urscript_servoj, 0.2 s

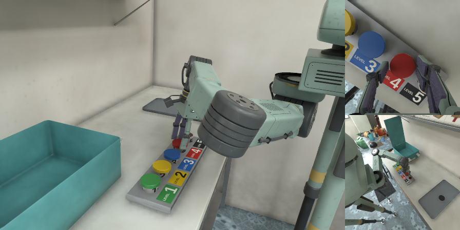R joints -81 101 73 142 80 94 -105, 539 64 63, 13 11 -99, 67 -74 0, 59. Torso joints 589. Base. Camera 220 751 459, 43 -82 -38, -88 -48 5
servoj([-1.4112, 1.7565, 1.2816, 2.4809, 1.3957, 1.6378, -1.8282])
rq_move(130)
set_torso([0.589])
set_base([0.000, 0.000, 0.0000])

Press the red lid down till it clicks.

servoj([-1.4120, 1.7557, 1.2808, 2.4811, 1.3958, 1.6375, -1.8274])
rq_move(111)
set_base([0.000, 0.000, 0.0001])
